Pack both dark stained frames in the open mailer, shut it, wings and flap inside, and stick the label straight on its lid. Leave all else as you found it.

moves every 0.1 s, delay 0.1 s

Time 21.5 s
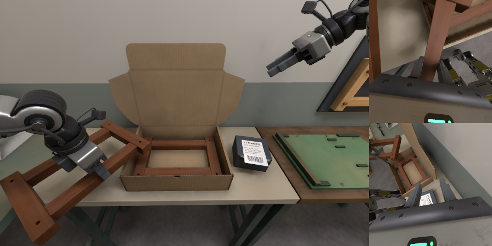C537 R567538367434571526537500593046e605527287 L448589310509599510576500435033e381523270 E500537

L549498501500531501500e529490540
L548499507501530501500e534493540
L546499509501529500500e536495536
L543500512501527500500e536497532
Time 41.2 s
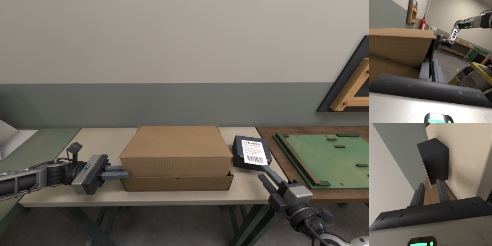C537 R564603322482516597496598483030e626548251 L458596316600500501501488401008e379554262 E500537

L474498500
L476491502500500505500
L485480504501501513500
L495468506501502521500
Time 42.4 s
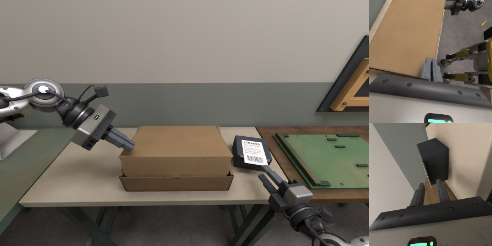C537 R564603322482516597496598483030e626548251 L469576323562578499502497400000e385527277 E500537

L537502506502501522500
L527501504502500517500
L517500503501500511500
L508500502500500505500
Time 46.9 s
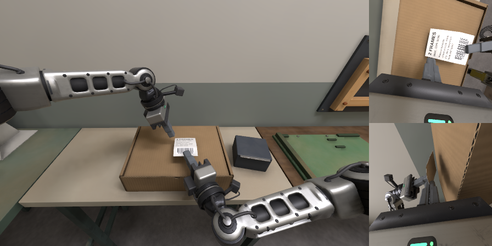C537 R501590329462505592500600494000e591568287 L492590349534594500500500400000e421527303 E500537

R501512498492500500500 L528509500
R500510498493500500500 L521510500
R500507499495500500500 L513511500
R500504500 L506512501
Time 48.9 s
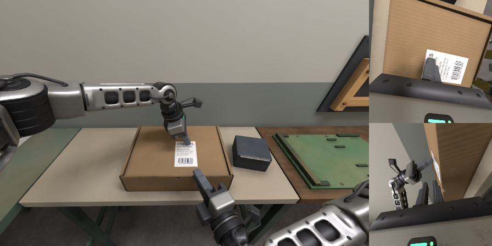C537 R511592310461503592500600496012e601570278 L504599349534594500500500400000e429532305 E500537

R541501478503492500500e552477453 L500494479
R544503480501492500500e552470443 L500499479
R544504481500492500500e544464441 L500504485
R541504482500492500500e534461446 L500508492
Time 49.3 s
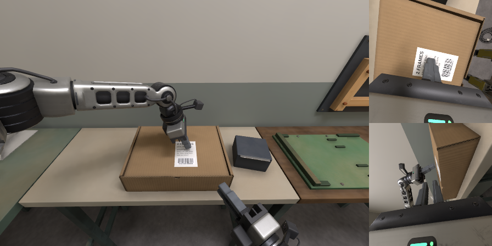C537 R529592300452500587500600500012e621558256 L504598341534594500500500400000e425529304 E500537

R537503484500492500540e522464452 L500509496
R527503488500494500540
R517502492500497500540
R508501497500499500540 L500500498
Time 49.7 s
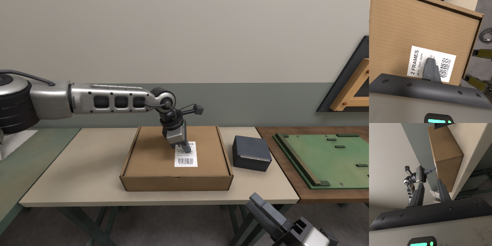C537 R542593294443500582500600500052e628546241 L504599340534594501500501400000e425530304 E500537

R503500500500499500540 L500496495
R500500501500500500523 L500494487
L500494480e493488497
L500500480
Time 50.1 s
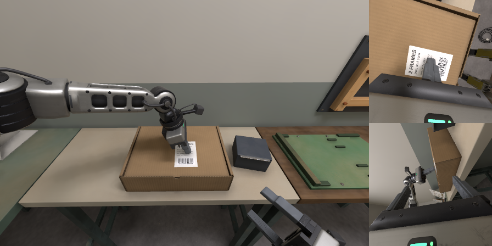C537 R544594293443500582500600500108e628545240 L504598336534594500500500400000e423527303 E500537

L500504485
L500508491
R500500500 L500508496
L500506498
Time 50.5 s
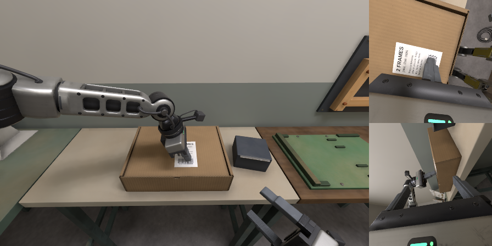C537 R543594293443500582500600500108e628546240 L504600330534594500500500400000e422527303 E500537

L500503499
L500497499
L500489499
L499474500
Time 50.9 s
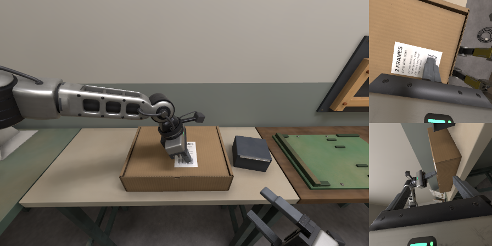C537 R543594293443500582500600500108e628546240 L504599330534594500500500400000e421526303 E500537

L495465499500500500518
L481466494
L465472488500500500534
L452477484
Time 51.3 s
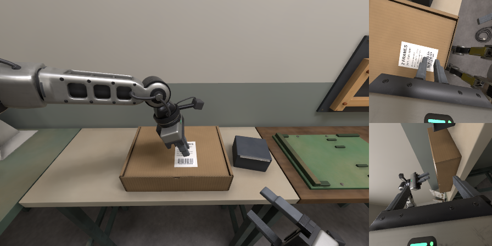C537 R543594293443500582500600500108e628546240 L498586328534594500500500400032e412519298 E500537

L446480482500500500522
L443482481e453495463
L443482481499501500522e454498458
L443482481e459501456
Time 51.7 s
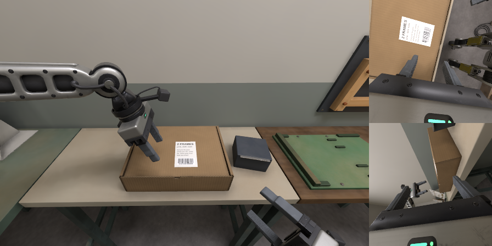C537 R544593293443500582500600500108e628545240 L475577321534594501500501400076e392517283 E500537

L443482481499500500518
L447483482
L453485484500500501506
L466490489
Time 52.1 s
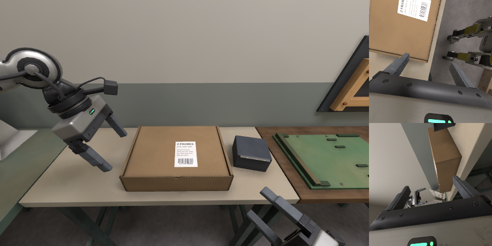C537 R544594293443500582500600500108e628545240 L452569313535594501500500400108e378521264 E500537

L479494493
L490497498
hold
hold
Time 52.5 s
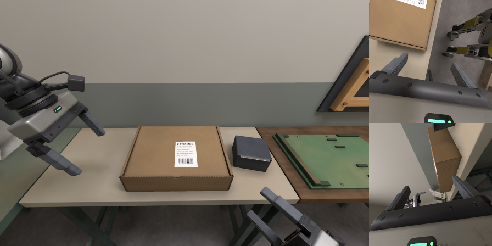C537 R544594293443500582500600500108e628545240 L444567311534594501500501400108e375522259 E500537

hold
hold
hold
hold
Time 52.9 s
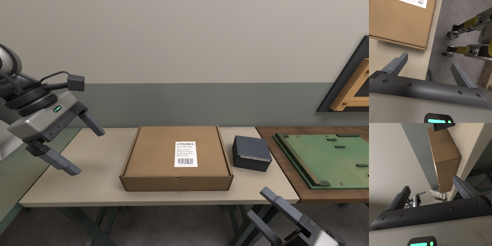C537 R543594293443500582500600500108e628545240 L444567311534594500500500400108e375522259 E500537

hold
hold
hold
hold
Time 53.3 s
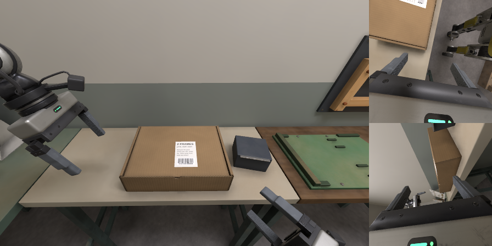C537 R543594293443500582500600500108e628545240 L444567311534594500500500400108e375522259 E500537

done
